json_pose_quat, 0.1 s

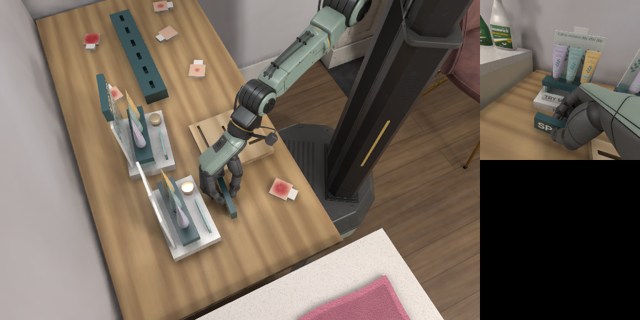R 322 407 41, -18 41 -89, 89 45 3, 11, tips 20 40 148, 31 71 150, 8 70 150, -13 48 75. Base. Camera 249 795 934, 5 -48 -88, -100 -10 0
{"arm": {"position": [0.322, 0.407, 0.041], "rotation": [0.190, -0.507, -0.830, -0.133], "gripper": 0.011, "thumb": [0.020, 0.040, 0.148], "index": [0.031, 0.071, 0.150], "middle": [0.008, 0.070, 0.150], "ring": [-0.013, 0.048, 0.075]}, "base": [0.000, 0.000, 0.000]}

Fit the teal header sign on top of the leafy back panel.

{"arm": {"position": [0.322, 0.407, 0.054], "gripper": 0.000, "thumb": [0.021, 0.052, 0.145], "index": [0.030, 0.064, 0.148], "middle": [0.007, 0.063, 0.147], "ring": [-0.013, 0.048, 0.073]}}
